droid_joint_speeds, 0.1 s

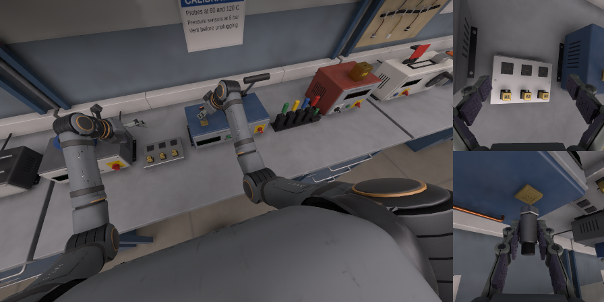R joints 27 -10 89 13 -85 -33, 647 -72 190, 48 38 -79, -62 79 0, 25. L joints 23 16 95 34 -87 -163, 623 228 186, 48 -31 -82, 10 -91 40, 106. Torso joints 878. Camera 121 -20 697, 50 -16 -85, -30 -95 0

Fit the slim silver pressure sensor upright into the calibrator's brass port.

[0.01, 0.03, 0.00, 0.03, 0.00, 0.00, 1.00, 0.00, 0.00, 0.00, 0.00, 0.00, 0.00, 0.00, 0.000]
